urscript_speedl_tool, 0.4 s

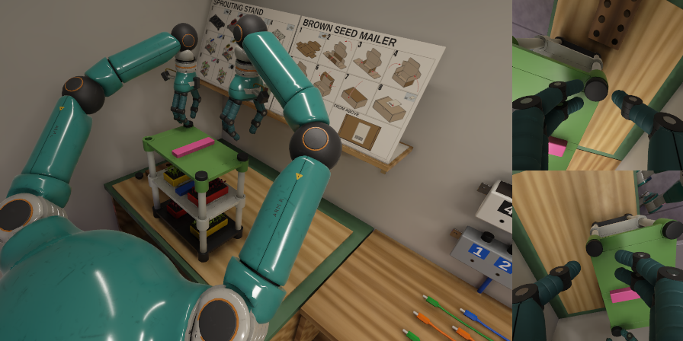R -3 369 712, -1 100 0, -82 -1 -57, 39, tips 0 -29 145, 12 28 147, -12 28 146. L -180 429 895, 0 100 1, 42 -1 91, 32, tips 0 25 145, 12 -24 147, -12 -24 147. Base. Camera 768, 5 57 82, 100 -8 0

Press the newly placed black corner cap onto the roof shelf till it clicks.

speedl(in_tool([0.000, 0.000, 0.000, 0.00, 0.00, 0.00]), a=5) # right
rq_move(176) # right
set_thumb([0.000, 0.000, 0.000]) # right
set_index([0.000, 0.000, 0.000]) # right
set_middle([0.000, 0.000, 0.000]) # right
speedl(in_tool([-0.001, -0.001, 0.032, 0.00, 0.00, 0.00]), a=5) # left
rq_move(209) # left
set_thumb([0.000, -0.011, 0.000]) # left
set_index([0.000, 0.014, 0.000]) # left
set_middle([0.000, 0.014, 0.000]) # left
set_base([0.000, 0.000, 0.000])
